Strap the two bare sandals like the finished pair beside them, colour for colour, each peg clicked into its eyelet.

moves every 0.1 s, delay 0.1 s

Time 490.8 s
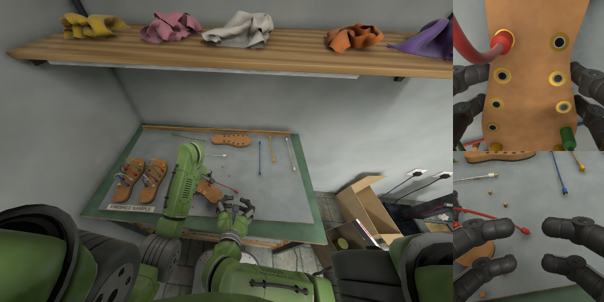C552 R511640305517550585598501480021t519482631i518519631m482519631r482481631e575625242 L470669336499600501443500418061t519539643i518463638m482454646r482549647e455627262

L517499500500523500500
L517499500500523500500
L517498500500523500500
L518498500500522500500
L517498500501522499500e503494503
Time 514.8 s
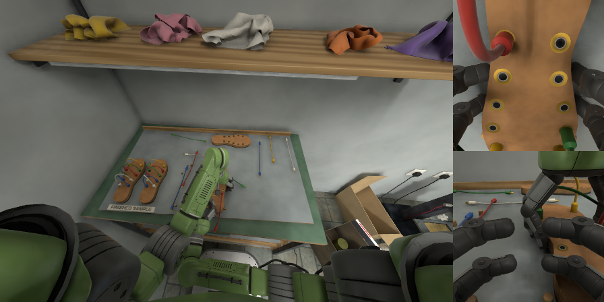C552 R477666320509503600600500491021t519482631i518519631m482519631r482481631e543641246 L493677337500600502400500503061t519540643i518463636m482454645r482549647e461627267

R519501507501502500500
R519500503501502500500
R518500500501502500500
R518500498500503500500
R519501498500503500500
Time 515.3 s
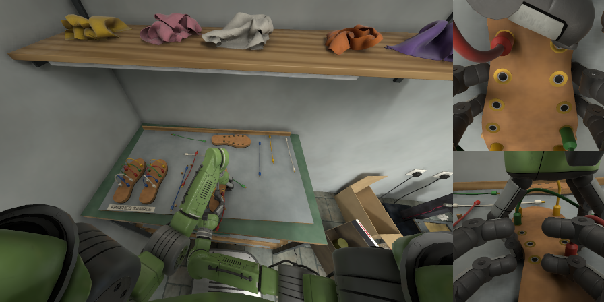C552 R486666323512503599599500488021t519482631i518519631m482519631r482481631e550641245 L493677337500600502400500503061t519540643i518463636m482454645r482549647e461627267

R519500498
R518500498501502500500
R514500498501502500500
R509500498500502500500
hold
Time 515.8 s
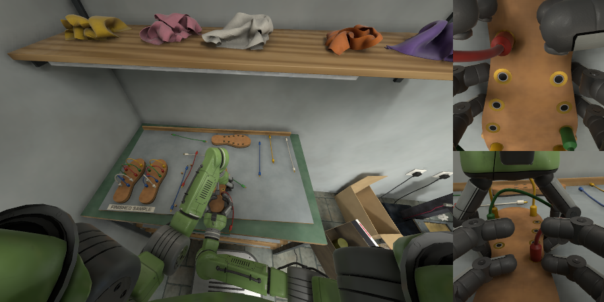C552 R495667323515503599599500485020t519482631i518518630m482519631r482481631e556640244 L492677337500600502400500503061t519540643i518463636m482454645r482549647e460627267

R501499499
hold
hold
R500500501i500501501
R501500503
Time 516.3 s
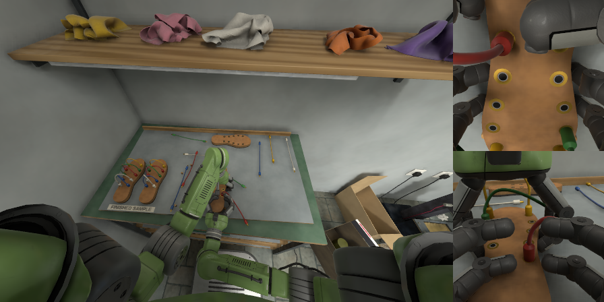C552 R496667323516504599599500484020t519482631i518518630m482519631r482481631e557640244 L493677337500600502400500503061t519540643i518463636m482454645r482549647e461627267

R502501506
R502501508
R502501509i500500499
R502501508
R501501505
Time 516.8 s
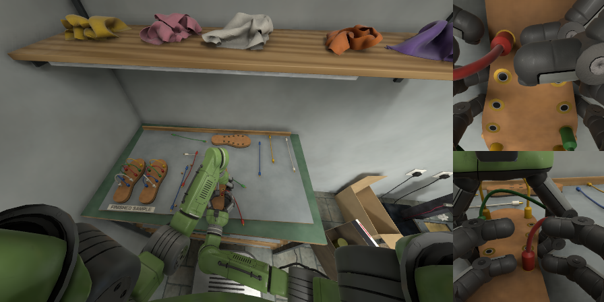C552 R497668327516503599599500484021t519482631i518519631m482519631r482481631e556641244 L493677337500600502400500503061t519540643i518463636m482455645r482549647e460627267

R500500503
hold
hold
Ri500500501
Rt500505500i500496501m500495500r500506500
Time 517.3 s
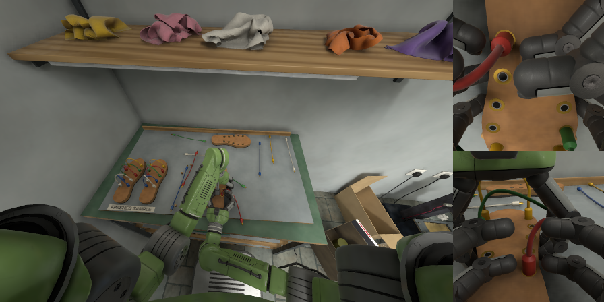C552 R497668328516503599599500484021t519482631i518518630m482519631r482481631e556641244 L493677337500600502400500503061t519540643i518463636m482455645r482549647e461627267

hold
Ri500495500m500495500
Rt500503500i500495500m500495500r500506500
Rt500503500i500494500m500495500r500506500
Rt500503500m500495500r500501500
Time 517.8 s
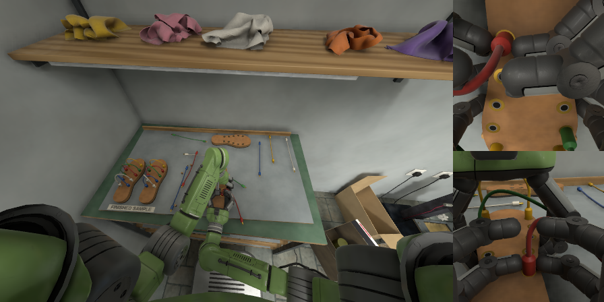C552 R497668328516503599599500484011t519487631i518514631m482513631r482487632e556641244 L493677337500600502400500503061t519540643i518463636m482455645r482549647e460627267

Rt500504500i500494500m500500499r500500499
Rt500504500i500494499m500500499
Rt500504500i500494499
Rt500504500i500493499
Rt500504500
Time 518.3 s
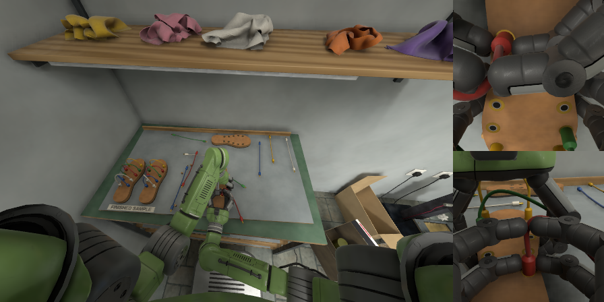C552 R497668328516503599599500484001t519492631i518509632m482513631r482487631e556641244 L492677337500600502400500503061t519540643i518463636m482455645r482549647e460627267

Rt500505499i500497498
Rt500505496i500490493m500492496r500508495
Rt500515487i500474479m500476484r500524483
Rt500523478i500463463m500466470r500534469
Rt500526474i500462456m500465464r500536464
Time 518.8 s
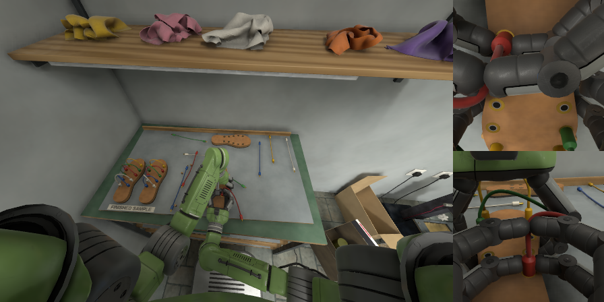C552 R497668328516503599599500484000t519494631i518508632m482511630r482489630e556641244 L493677337500600502400500503061t519540643i518463636m482454645r482549647e460627267

Ri500462457m500465466r500535466
Rt500525475i500461457r500535467
Rm500465467
hold
Ri500462458
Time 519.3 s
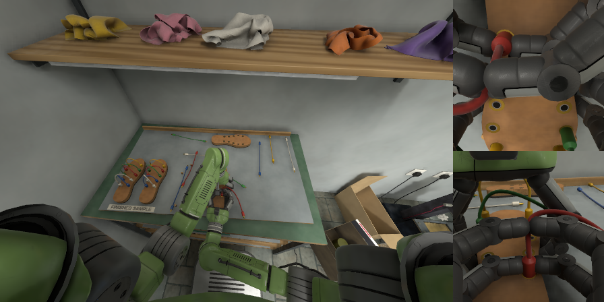C552 R497668328516503599599500484000t519494630i518508632m482510629r482490629e556641244 L493677337500600502400500503061t519540643i518463636m482454645r482549647e460627267

hold
Rt499526476
hold
hold
hold
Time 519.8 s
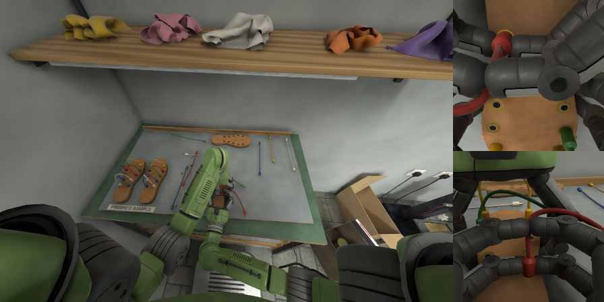C552 R497668328516503599599500484000t518494631i518508632m482510629r482490629e556641244 L493677337500600502400500503061t519540643i518463636m482454645r482549647e460627267

hold
hold
hold
hold
hold
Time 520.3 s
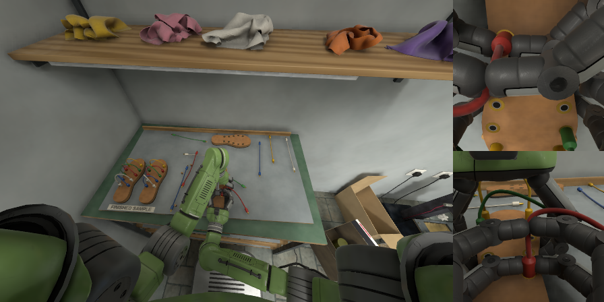C552 R497668328516503599599500484000t518494631i518508632m482510629r482490629e556641244 L493677337500600502400500503061t519540643i518463636m482454645r482549647e460627267

L501501500t500467489i500539479m500551485r500445484
L501504500t500455479i500549466m500566469r500430467
L500506500t500454478i500549464m500568467r500428465
L500507500t499454478m500568466
R500498499 L501508500r500428464
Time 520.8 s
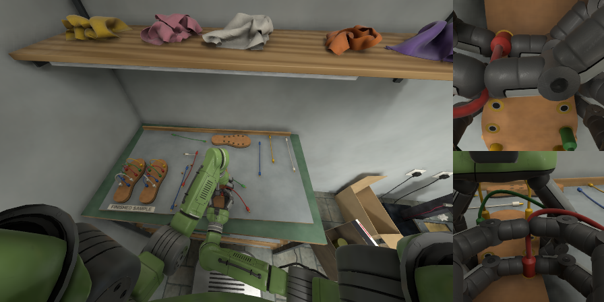C551 R497668329516503599599500484000t518494631i518508632m482510629r482490629e556641244 L493677337500600503400500504060t519539642i518463636m482455645r482549647e461627267

R500496499
R500494499 L500507500
R500493499500500500500
R500492499
R500490499
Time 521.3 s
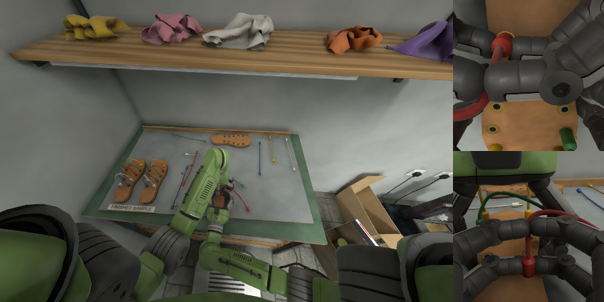C552 R497667329517503599599499483000t518494631i518508632m482510629r482489629e556641244 L493677337500600503400500503060t517540642i518464635m482455645r482549647e461627267

R500489499
R500490499
R500494499
R500495500 L500507500
R500495501
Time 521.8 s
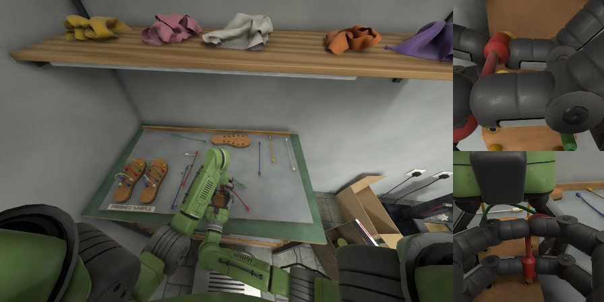C551 R497664329516503599599500484000t518494631i518508632m482510629r482489629e557640244 L493677338499600504400499502060t517540642i518464635m482455645r482549647e461628267

R500496501
hold
hold
hold
hold
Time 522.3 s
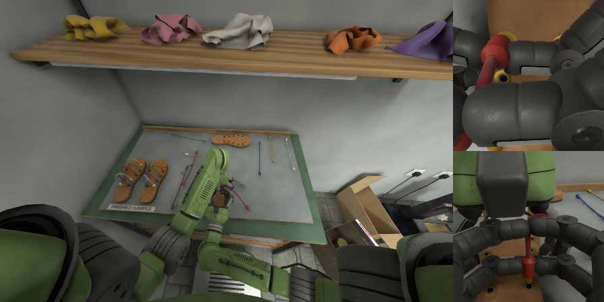C551 R497662329516503599599500484000t518494631i518508632m482510629r482489629e557640244 L493677338499600504400499502060t517540642i518464635m482455645r482549647e461628267

hold
R501500502
hold
hold
hold
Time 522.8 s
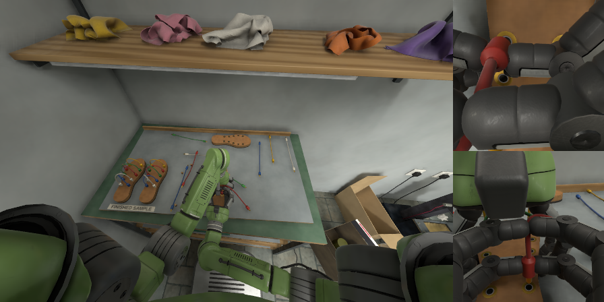C551 R497662329516503599599500484000t518494631i518508632m482510629r482489629e557640244 L493677338499600504400499502060t517540642i518464635m482455645r482549647e461628267

R500500496 Lt502458483i500546472m500563474r500432471
R500500490 L500506500t501478498i500528497m500539494r500457492
R500500488 L500503500t501507505i500493511m500501503r500494501
R500500489 L500501500t500516505i500480511m500487502r500509500
R500500493 L500501499t500520503i500475508m500485501r500509499
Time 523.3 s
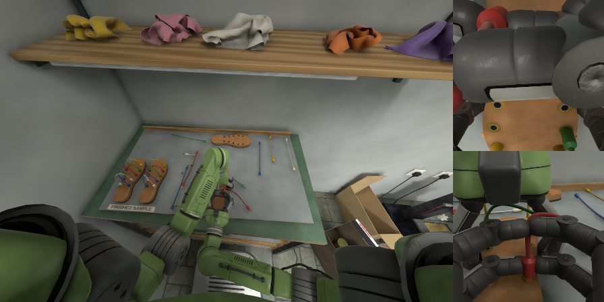C552 R497662325516503599599500484000t518494631i518508632m482510629r482489629e558640244 L493677337500600503400500503065t518542645i518461642m482454646r482551647e461627267

L500500499m500485499r500510499
L500500499t500505500m500492499r500505500
Li500494499m500499500r500501500
R500499499 Lt500498500i500498499m500502500r500499500
Li500502499r500498500
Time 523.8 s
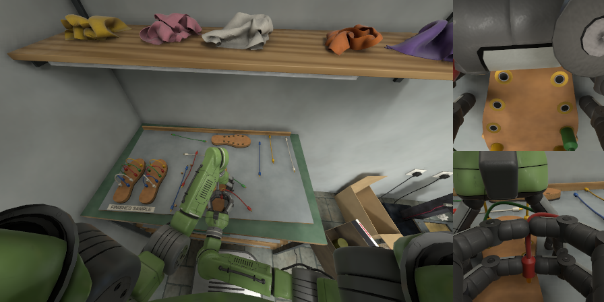C552 R497662323516503599599500484000t518494631i518508632m482510629r482489629e558639243 L493677337500600502400500503105t518559647i518438647m482440647r482560647e461627267

Li500503500m500502500
Li500503500
hold
hold
hold
hold
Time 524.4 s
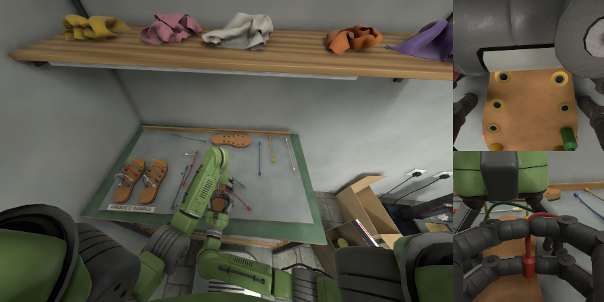C552 R497662323516503599599500484000t518494631i518508632m482510629r482489629e558639243 L493677337500600502400500503101t518558647i518441647m482442647r482558647e461627267

L500497499
L500494498
L500488497
L500482497
L500476497501500500500
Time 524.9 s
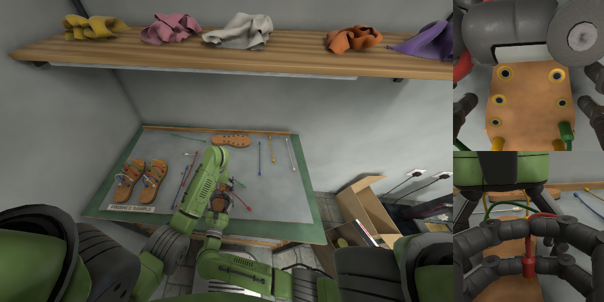C552 R497662323516503599599500484000t518494631i518508632m482510629r482489629e558639243 L493674336500600502400500503101t518558647i518442647m482442647r482558647e460626267

L500473496502500500500
L500469496504500500500
L499466498507500499500
L498466502512500499500
L498467505518500499500
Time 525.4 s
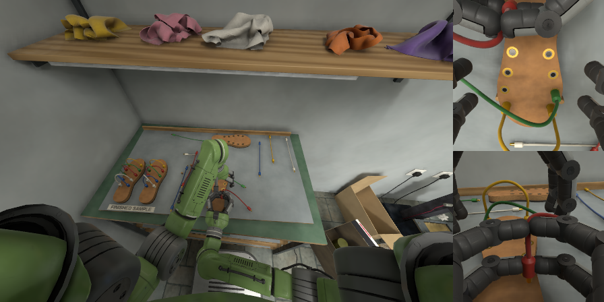C552 R497662323516503599599500484000t518494631i518508632m482510629r482489629e558639243 L492658336502599511400501503101t518558647i518442647m482442647r482558647e460622265

L497468510525501500500
L496469514528504501500t500498500i500503500m500503500r500497500
L494474517523511507500t500493500i500508500m500508500r500491500
R500500500 L492480519516517514500t500489500i500512500m500512500r500488500e498498495
R498500503500501500500 L491487521509523521500t500490500i500512500m500512500r500488499
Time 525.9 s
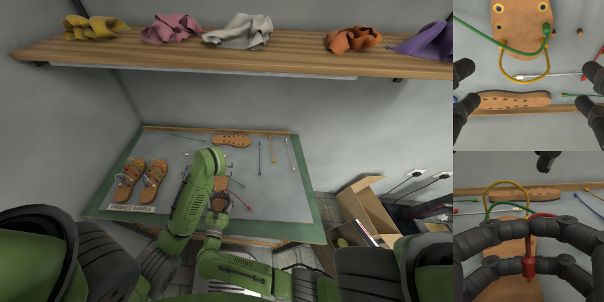C552 R497662323516503599599500484000t518494631i518508632m482510629r482489629e559640244 L490643344500587548401493513092t518554647i518446647m482446647r482553647e456626256

R495499508 L490491523504527526500t500493500i500512495m500512495r500488494
R491498514500503500500 L489492523500528529500t500496500i500512489m500512489r500487488
R487497519500504500500 L489492522499528529500t500496498i500513485m500513485r500487486
R483497523499504500500 L489492521498528529500t500494493i500511488m500511488r500489489e508494516
R482498524499504500500 L490493520496528529500t500492490i500511493m500510493r500490494e508496516
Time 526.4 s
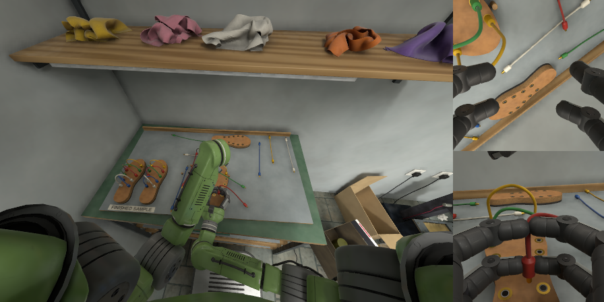C552 R493662330521503598598500479000t518494631i518508632m482510629r482489629e551640245 L484639356486582555432452555061t518543646i518467635m482467635r482533634e459622261

R484498524500504500500 L490493520495527530500t500490487i500510498m500510498r500490498e509496516
R488499522500503500500 L491493520494527530500t500489490i500511500m500511500r500495500e508494515
R492502519 L492493520493526530500t500491494i500505500m500505500r500495500
R495503516 L493493519492526530500t500493497i500505500m500505500r500495500e508494514
R498504510500500500500 L495495517491524529500t500493499e508495513
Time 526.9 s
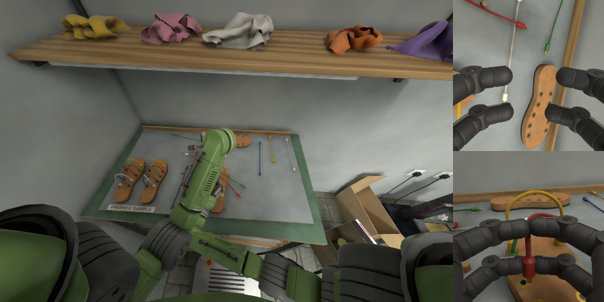C552 R486662341526503596596499474000t518494631i518508632m482510629r482489629e539640251 L479635367470577557496440580033t518528631i518479631m482479631r482522631e463618269

R499502505 L496495516490523528500t500494500e508495513
L497495516489523528500t500495500
L497496515488524529500t500495500
R500500499 L499495514487523529500t500499499i500503499m500503499r500496499
L500496513486521528500t500495497i500509496m500509496r500491496
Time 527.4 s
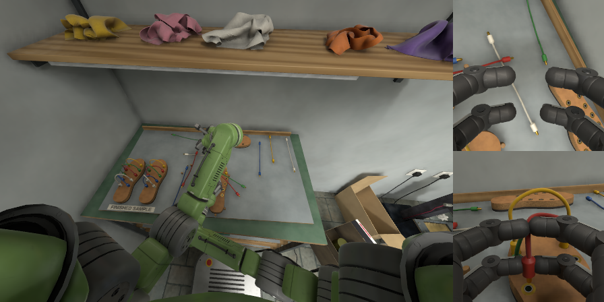C552 R486663344526503596596499474000t518494631i518508632m482510629r482489629e536640252 L476632376457569557556471578022t518520631i518482631m482482631r482518630e467614276

L500497510489516522500t500499500i500499500m500499500r500501500
L501498506493511515500i500497501m500497501r500503501
L501499502497505507500i500495502m500495502
hold
L500499498500500500500
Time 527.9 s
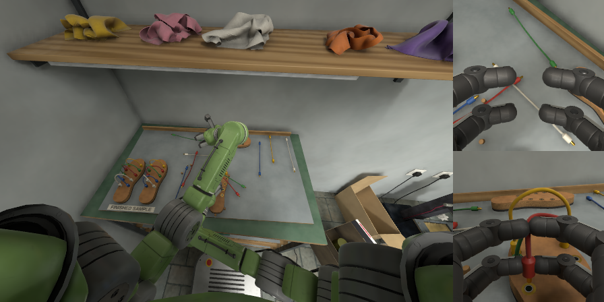C552 R486663344526503596596500474000t518494631i518508632m482510629r482489629e536640252 L476631380449564557575500566020t518518631i518482630m482482630r482518630e470610280

hold
hold
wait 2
R500499498t501526476
R500498497
hold
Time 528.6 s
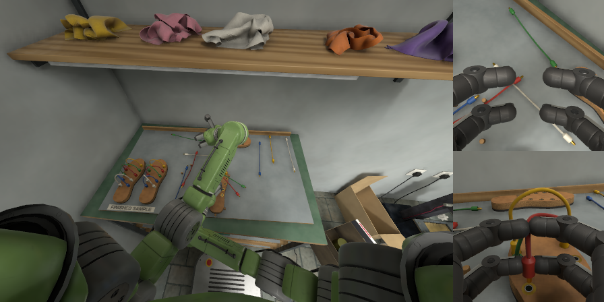C552 R486663344526503596596499474000t518494631i518508632m482510629r482489629e536640252 L476631380449564557575500566021t518519631i518482630m482482631r482518630e470610280

Rt500525475i500462457
hold
hold
hold
hold
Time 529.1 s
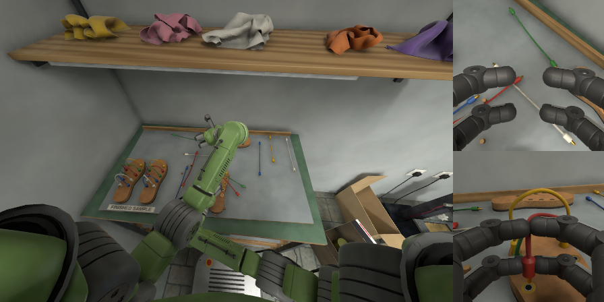C552 R486662343526503596597500474000t518494631i518508632m482510629r482489629e537640252 L476631380449564557575500566021t518519631i518482630m482482631r482518630e470610280

R500501500
R500504500
R501507500501501500500
R501509500
R500509500
R500510499
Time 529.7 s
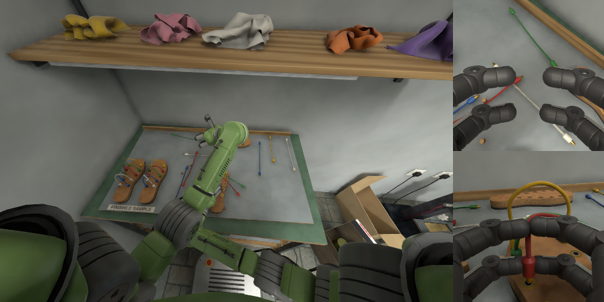C552 R486665344527502596596500473000t518494631i518508632m482510629r482489629e535640252 L476631380449564557575500566021t518519631i518482630m482482631r482518630e470610280

R501512498
R501512498
R501513499
R501513499
R501510499
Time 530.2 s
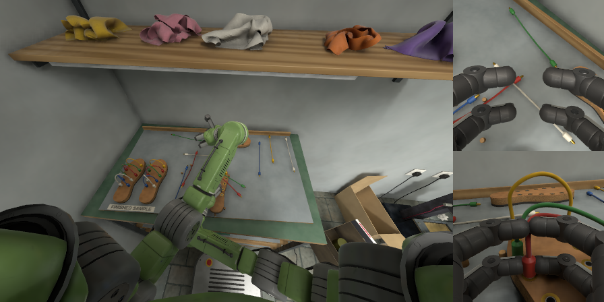C551 R485668345527502596596500473000t518494631i518508632m482510629r482490629e533640254 L476631380449564557575500566021t518519631i518482630m482482631r482518630e470611281

hold
hold
R501505499t501523479i500464463m500468472r500532472
R501501499t501511489i500479481m500481487r500519487
R501500499t501494498i500501495m500500499r500500499 L499500501
